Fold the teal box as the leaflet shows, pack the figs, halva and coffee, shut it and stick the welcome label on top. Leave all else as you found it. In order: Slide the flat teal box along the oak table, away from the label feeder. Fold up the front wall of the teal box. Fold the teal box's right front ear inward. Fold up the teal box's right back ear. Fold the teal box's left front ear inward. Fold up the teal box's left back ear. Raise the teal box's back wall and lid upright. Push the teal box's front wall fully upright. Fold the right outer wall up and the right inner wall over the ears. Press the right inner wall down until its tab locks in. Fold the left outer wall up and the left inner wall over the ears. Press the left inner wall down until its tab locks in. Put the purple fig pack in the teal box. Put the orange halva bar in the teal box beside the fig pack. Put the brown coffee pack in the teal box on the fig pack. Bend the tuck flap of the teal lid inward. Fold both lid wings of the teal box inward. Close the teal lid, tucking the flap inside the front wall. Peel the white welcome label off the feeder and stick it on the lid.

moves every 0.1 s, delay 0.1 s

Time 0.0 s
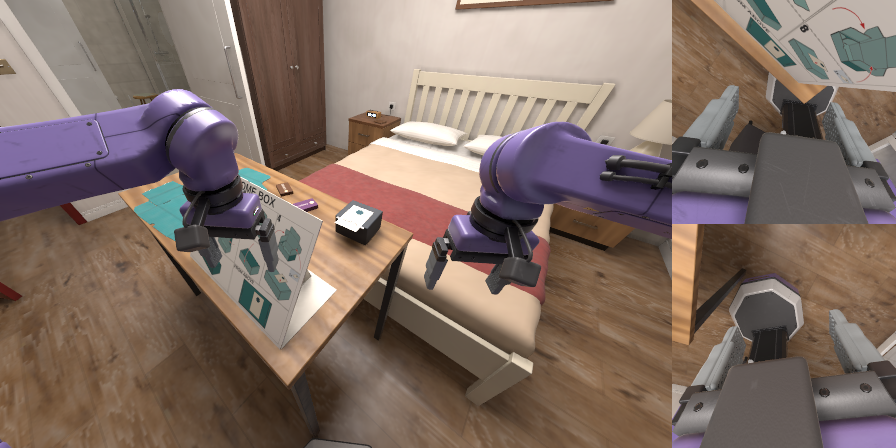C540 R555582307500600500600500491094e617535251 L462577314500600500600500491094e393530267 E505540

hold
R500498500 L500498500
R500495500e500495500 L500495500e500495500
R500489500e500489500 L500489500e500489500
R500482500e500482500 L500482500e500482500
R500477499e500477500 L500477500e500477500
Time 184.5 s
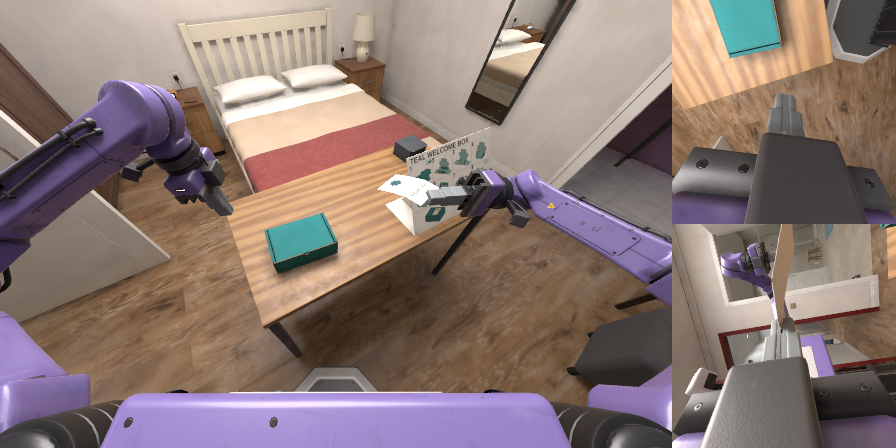C552 R551586334400500491500600500000e631573261 L442593331514599503500504400000e377566273 E500552

R499500500
hold
hold
hold
R479515509500503499500 L502518514500495500500 B500500500
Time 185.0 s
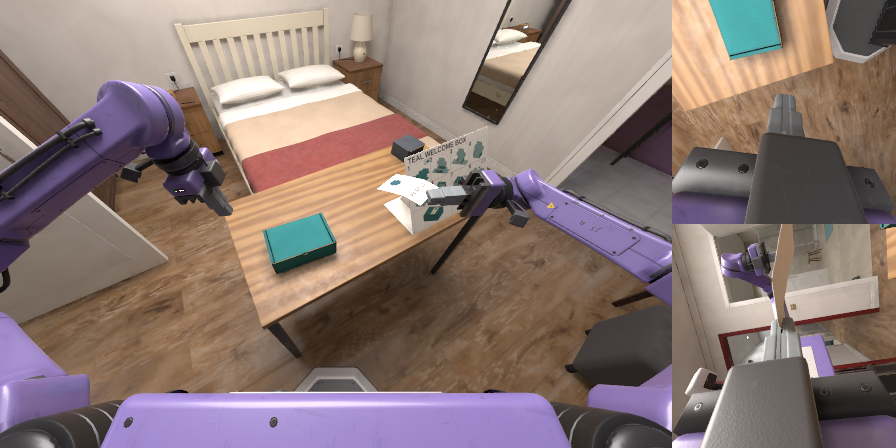C552 R551586334400500491500600500000e632573260 L442593330514599504500504400000e378566273 E500552

R458529518499506498500 L503536529500490500500
R442541525499507498500 L504550540500486500500
R439544528499508498500 L504554544500485500500e513520521
R438545527499509498500 L504554544500485500500e514521522
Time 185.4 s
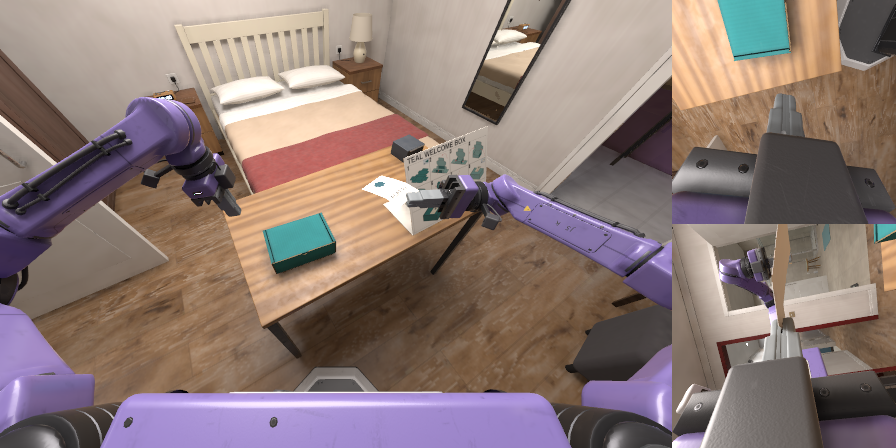C552 R539593339400501496501600499000e628574268 L443603338513599504509503400000e379569277 E500552

R439545524500509497500e484511524 L505554542501485500500e517523522
R439546521500510497500 L506553541501485500500e518522520
R439547520500509497500 L506553540501486500500e520521520
R438550517499509497500 L509552536501488500500e522521520
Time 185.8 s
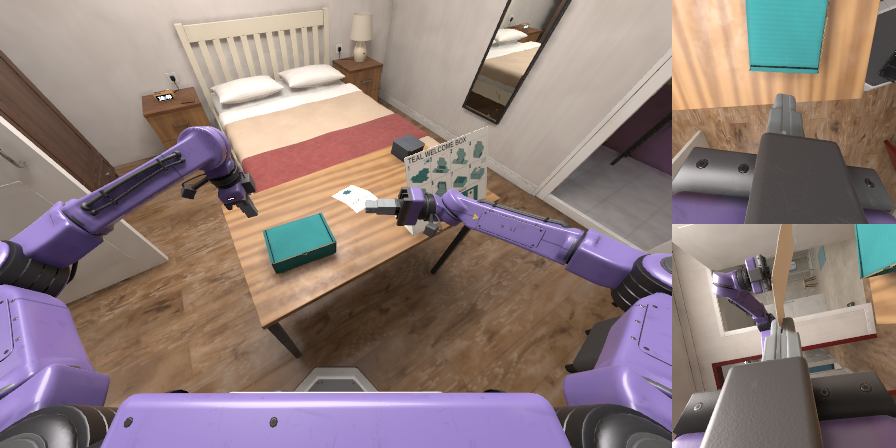C552 R518609348400504506504600498000e620579281 L444621353512599506527503404000e386576284 E500552

R439552513499510497500 L513551530501491500500e522521518
R440553507499511497500 L518547521e521521515
R442553502499511497500 L520542514
R442553499499511497500 L516529507
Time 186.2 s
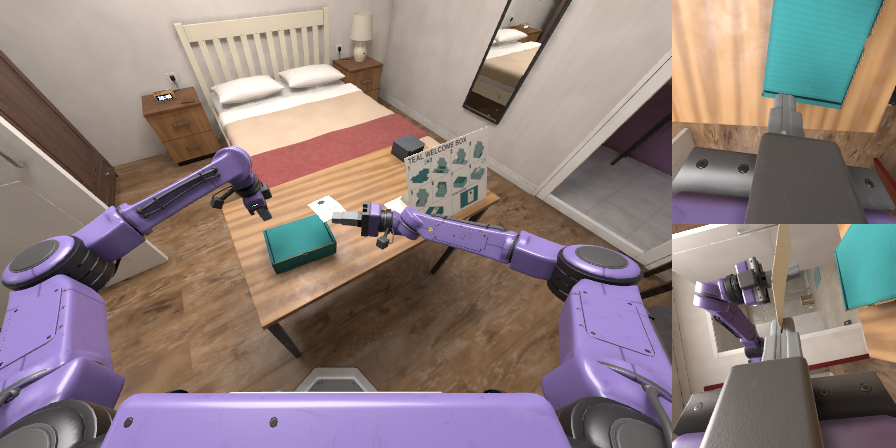C552 R497626353402507517506600497000e608591290 L449639364511599507538502408000e394583291 E500552

R445551498499510497500
R461537498499507497500
hold
R495506500500502499500
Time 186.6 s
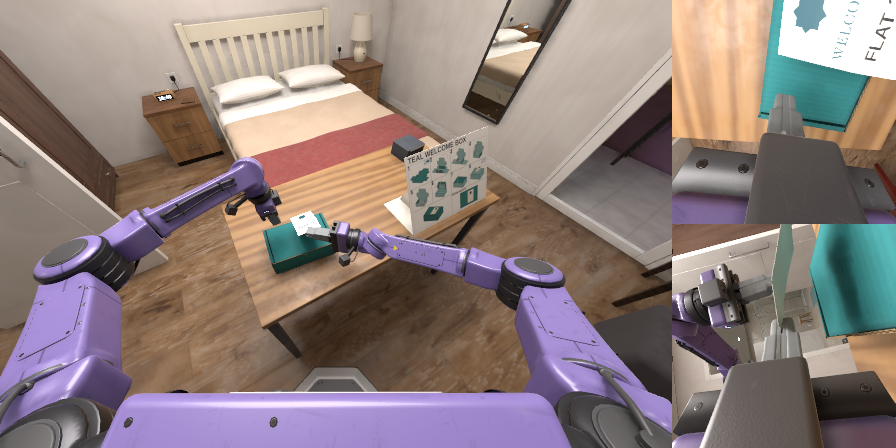C552 R478644352404510527509599494000e594606293 L453647366511599508538503408000e397586293 E500552

hold
hold
R502513498498502499500 L517504508
R503525495495502498500 L534509514
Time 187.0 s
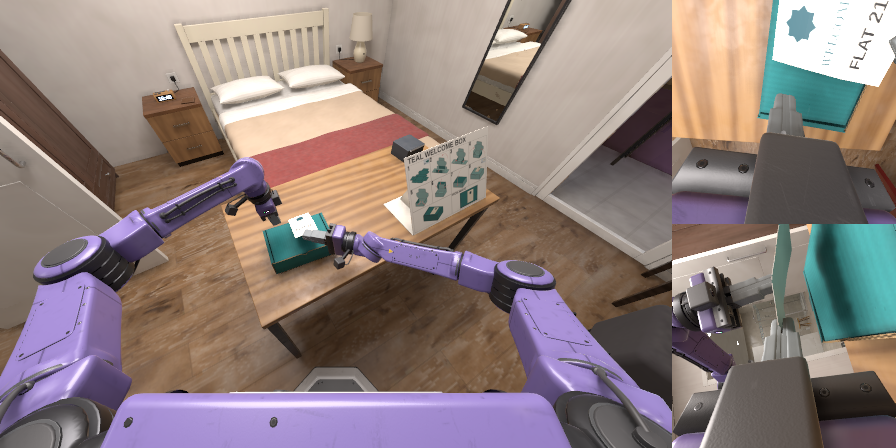C552 R476645353405511529510599494000e593607293 L452646366511599508538503408000e397587293 E500552

R504530494492502497500 L547512519e541507523
R505525495491501496500 L549514519e543509520
R503516496493501497500 L539520515e538512515
L526528510
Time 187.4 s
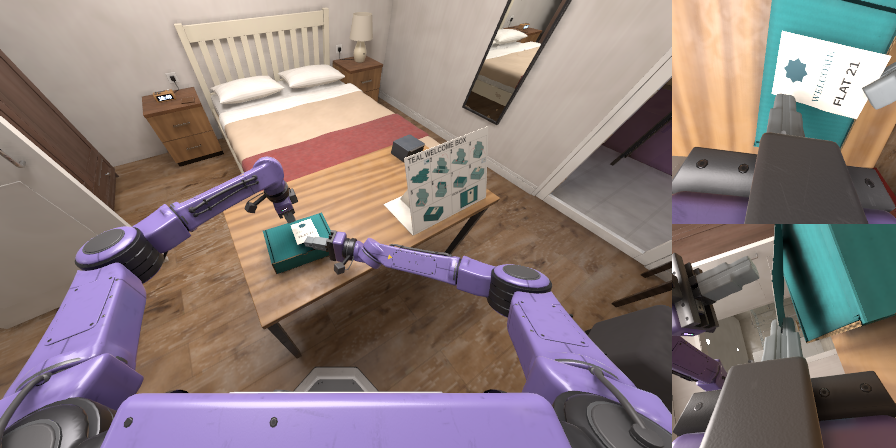C552 R478654351406516530513598486000e592609292 L466650371511599508538503408000e409588300 E500552

L512529505
L505523502
L501514500
hold
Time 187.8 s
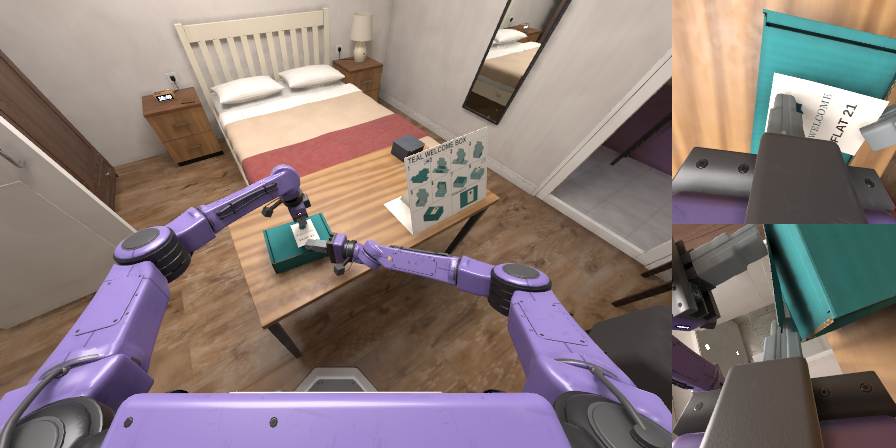C552 R478655350406519530514598483000e592609292 L473659374511599508538503408000e418592302 E500552

hold
hold
R500500500500500500513
hold
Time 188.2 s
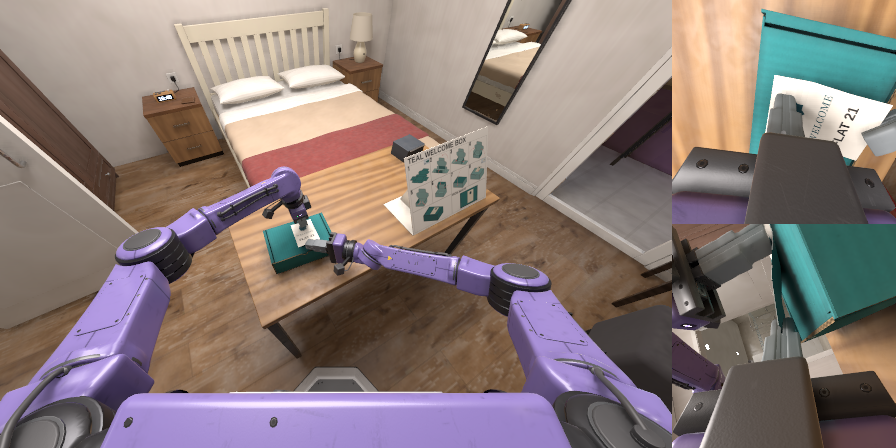C552 R478655351406519530514598483000e592609292 L473660374511599509538504408000e417593303 E500552

hold
hold
hold
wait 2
R500500501
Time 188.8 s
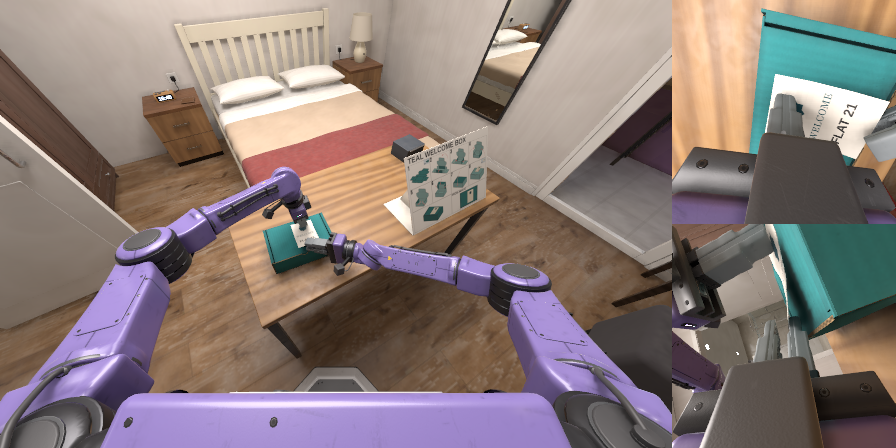C552 R478655351406519530514598483013e592609292 L473660374511599509538504408000e417593303 E500552

R499500502
R499500503
hold
hold
hold
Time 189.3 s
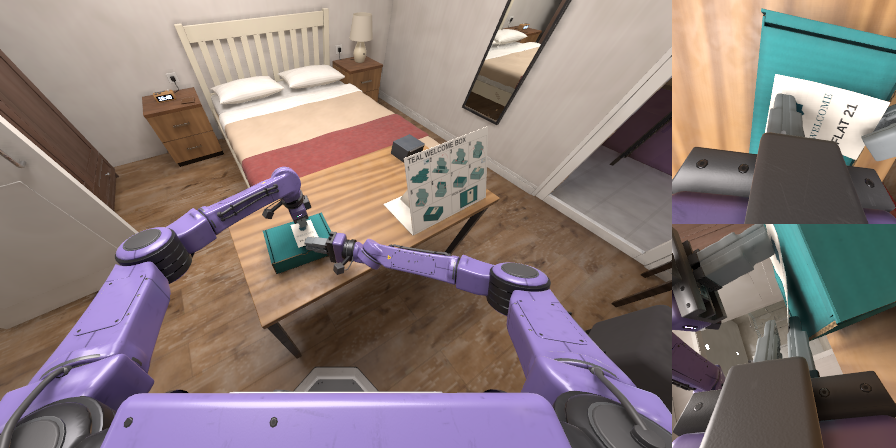C552 R478655351406519530514598483013e592609293 L473660374511599509538504408000e417593303 E500552

R512500496
R526499493
R543496497
R553493504 L500503499
R559490512 L502497496
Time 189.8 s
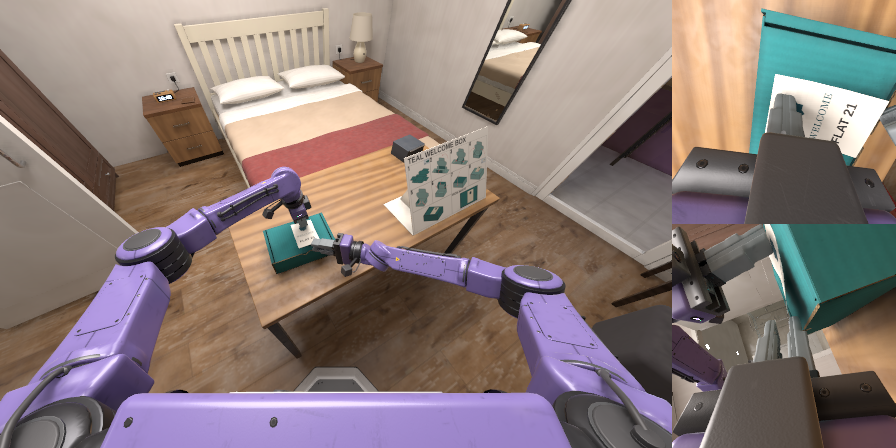C552 R485655350406519530514598483013e598607290 L473660374511599509538504408000e418593303 E500552

R562488515499499500500 L504493490
R564486517 L508493480e487500495
R561486516 L511497472
R543491511 L510505476
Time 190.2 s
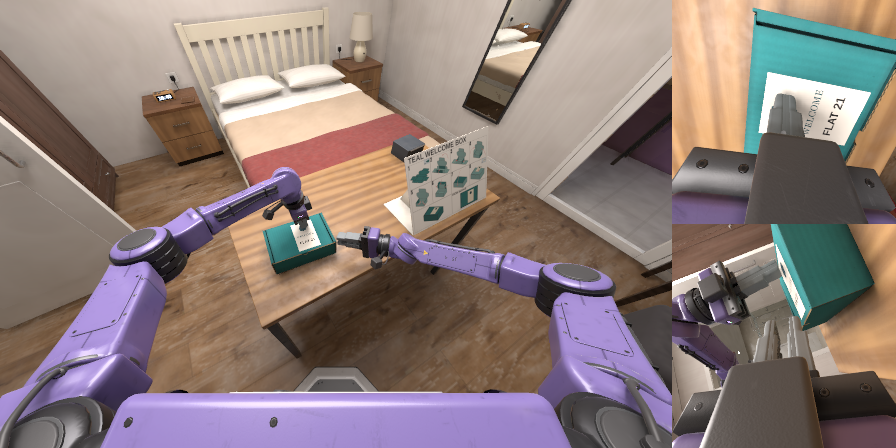C552 R506651354406519529514597483013e609598286 L474658371511599509539504408000e415592301 E500552

L505510488
R506500502 L501510497
L500505499500500499500
L501498496
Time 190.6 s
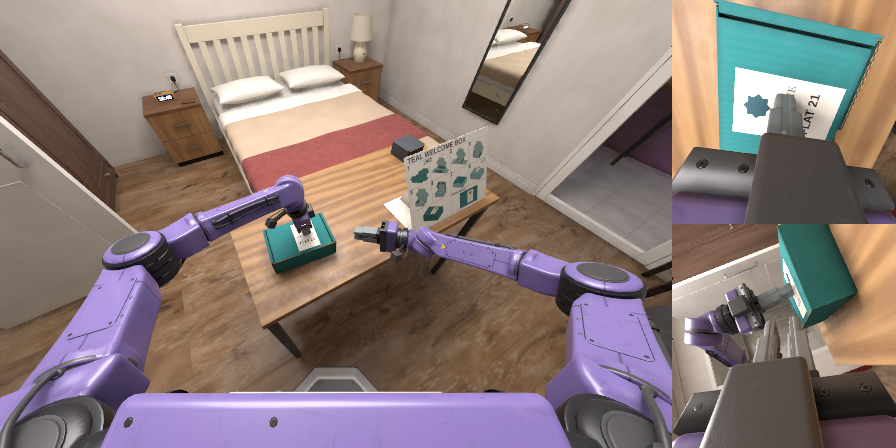C552 R517649357406519529514597483013e613594285 L476660365511599509539504408000e413593301 E500552

L504493490
L508493480
L512497473e491500496
L509505477e494505496
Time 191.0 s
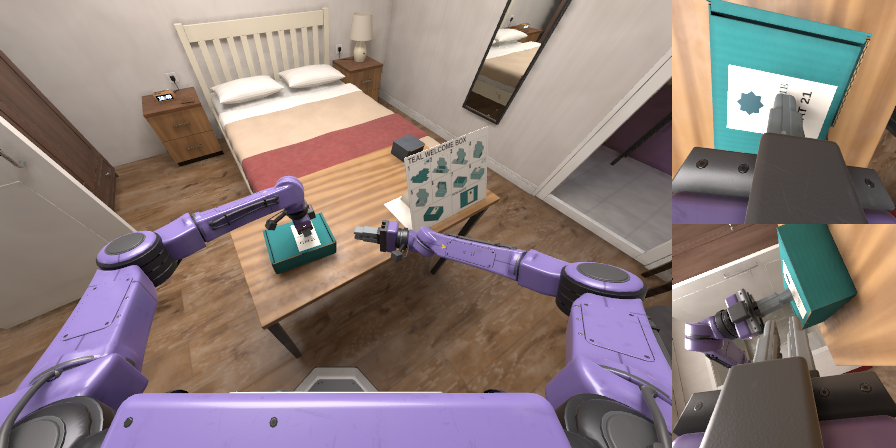C552 R517649357406519529514597482013e613594284 L478659362512599509539504408000e411592300 E500552

L505511487
hold
L500504500
L500494500
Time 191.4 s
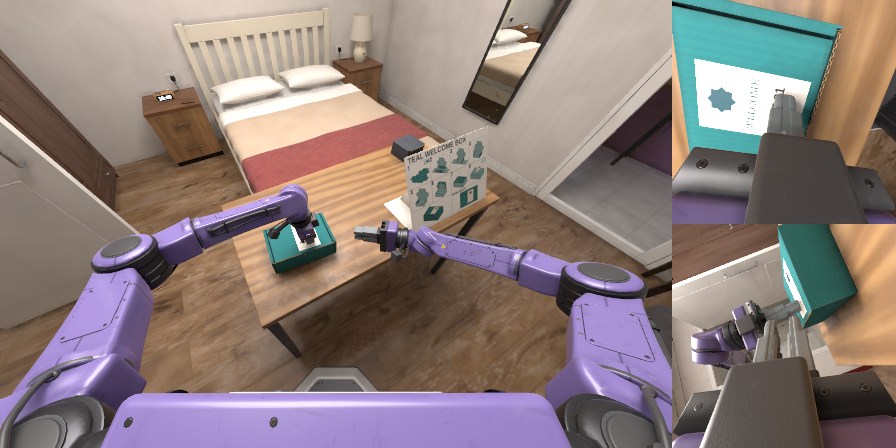C552 R517648357406519529514597483013e613594285 L480660356512599509539504408000e409593299 E500552

L500486500
L500484500
L500490500
hold
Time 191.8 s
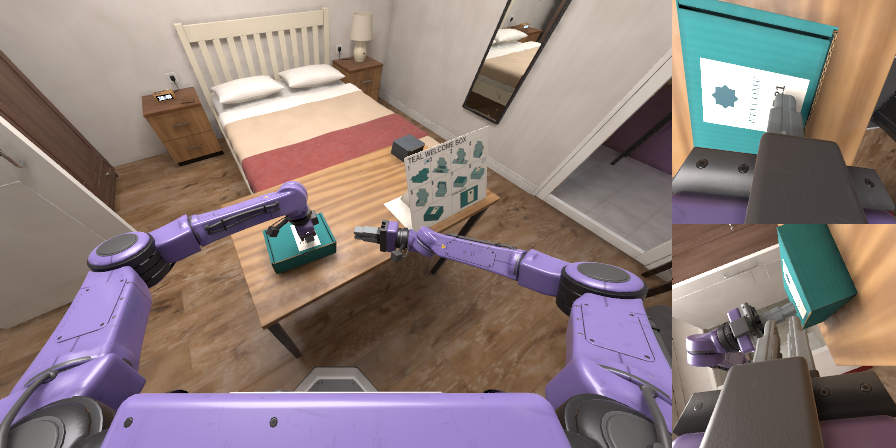C552 R517649357406519529514597482013e613594284 L480657356512599509539504408000e409591299 E500552

hold
hold
R510488500500500500540 L491482495500500500540e489493496
R521476499500500500540 L481464489500500500540e477484491
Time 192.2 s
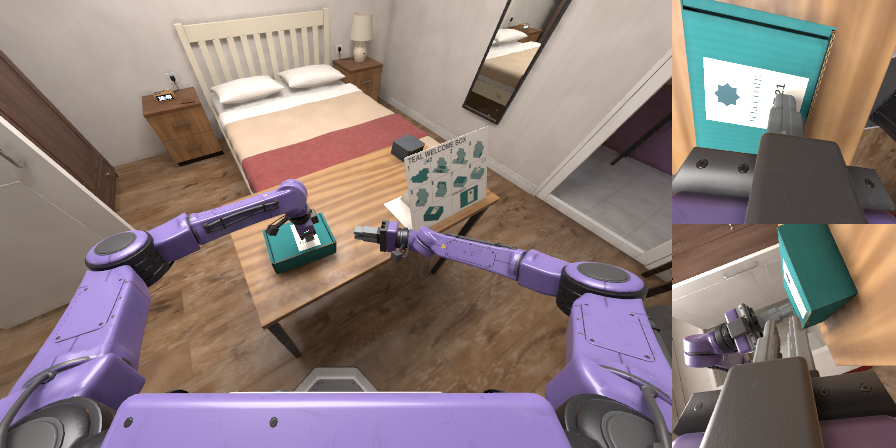C552 R517648357406519529514597482016e613594284 L480656356512599509539503408003e409591299 E500552

R530466498500500500540 L470454481500500500540e467479485
R529466496500500500540 L464457473500500500540e461480478
R521476497500500500532 L461461470500500500535e458481472
R510488499 L462465471e463481472
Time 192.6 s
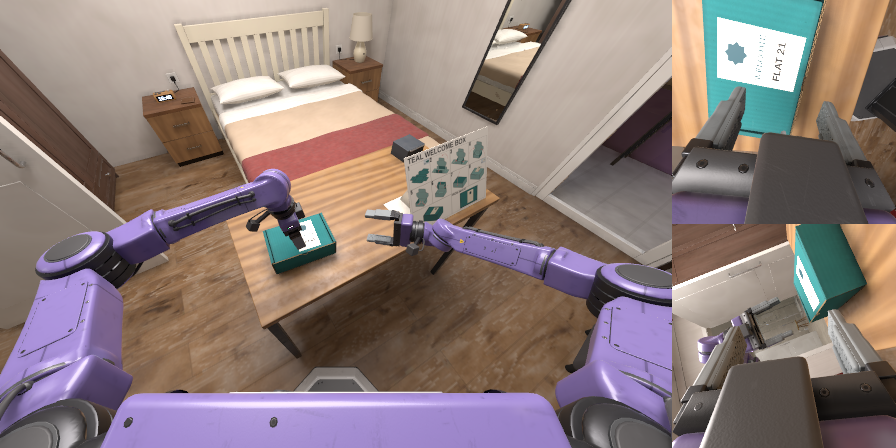C552 R527638356406519529514597482094e619587280 L470642349512599509539504408092e398585295 E500552

L473475480e476487480
L486488489
hold
L500500499499500501500
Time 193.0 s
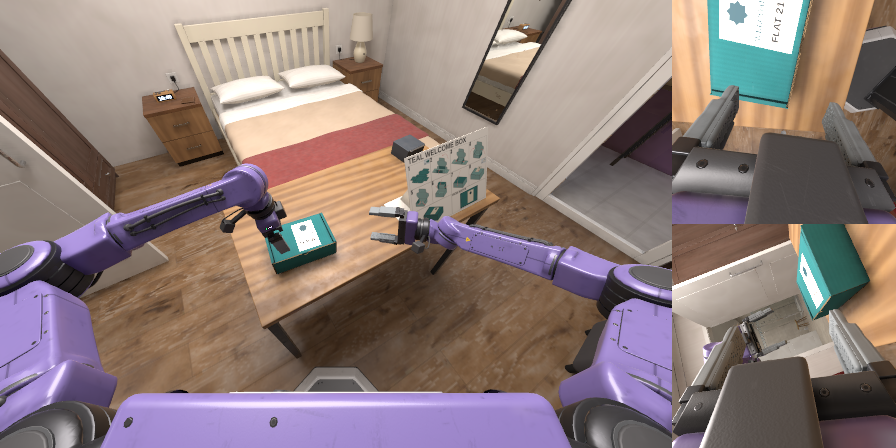C552 R529636356406519529514597483094e621585279 L462634343512599510539504408094e388580287 E500552

L500500500
hold
hold
hold
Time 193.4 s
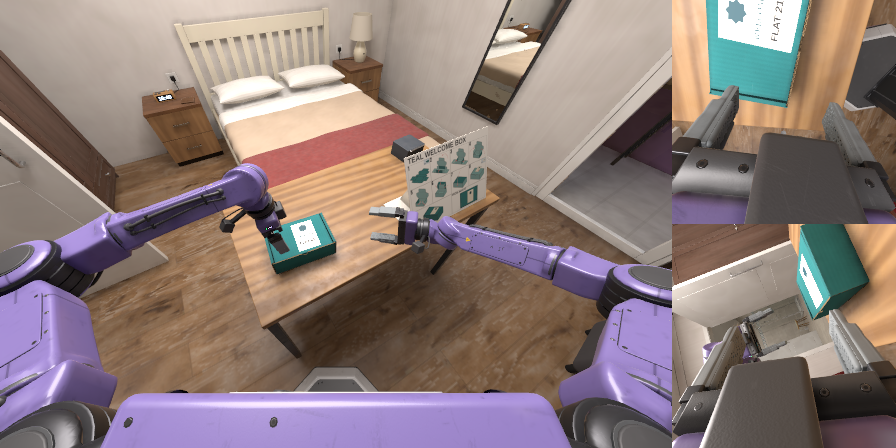C552 R528636356406519529514597483094e621585279 L461634343511599509539504408094e388580287 E500552

hold
hold
hold
hold
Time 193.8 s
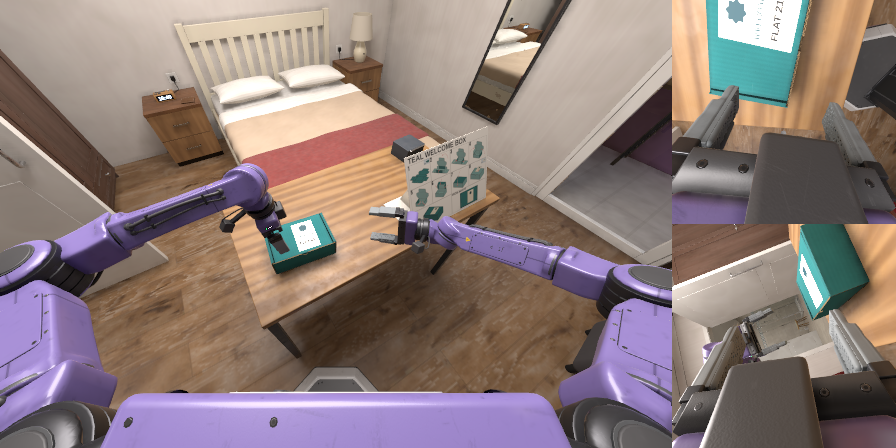C552 R528636356406519529514597482094e620585279 L461634343511599509539504408094e388580287 E500552

hold
hold
hold
hold
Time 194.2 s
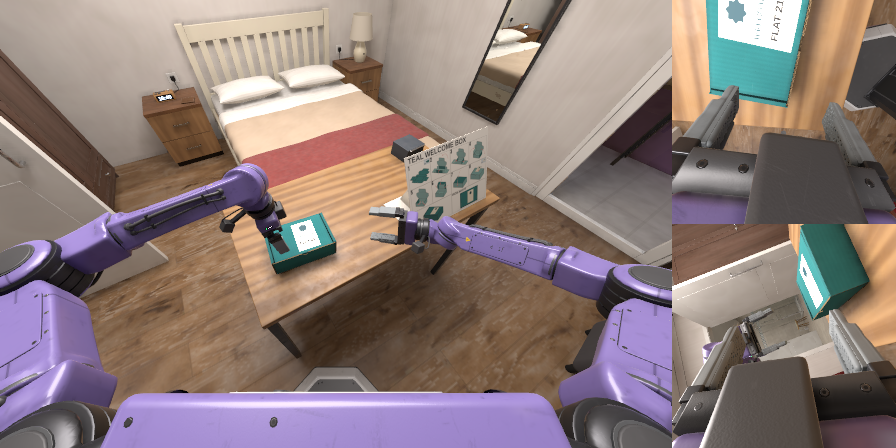C552 R528636356406519529514597483094e621585279 L461634343511599509539504408094e388580287 E500552

done
